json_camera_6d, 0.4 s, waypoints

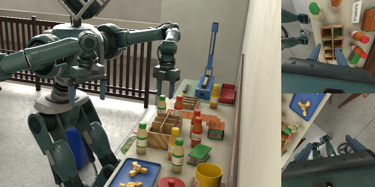R -188 20 1201, -6 94 34, -80 16 -58, 110. L 107 4 1498, -4 94 35, 83 23 -51, 48. Base. Camera 703, 5 -94 -35
{"right": {"position": [-0.188, 0.020, 1.201], "rotation": [0.602, 0.307, -0.737, -0.797, 0.164, -0.582], "gripper": 0.110}, "left": {"position": [0.107, 0.004, 1.498], "rotation": [0.561, -0.263, 0.785, 0.826, 0.228, -0.515], "gripper": 0.048}, "base": [0.000, 0.000, 0.000]}

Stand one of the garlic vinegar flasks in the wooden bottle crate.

{"right": {"position": [-0.188, 0.020, 1.201], "rotation": [0.602, 0.307, -0.737, -0.796, 0.163, -0.582], "gripper": 0.110}, "left": {"position": [0.109, -0.022, 1.609], "rotation": [0.864, -0.137, 0.485, 0.502, 0.321, -0.803], "gripper": 0.048}, "base": [0.000, 0.000, 0.000]}
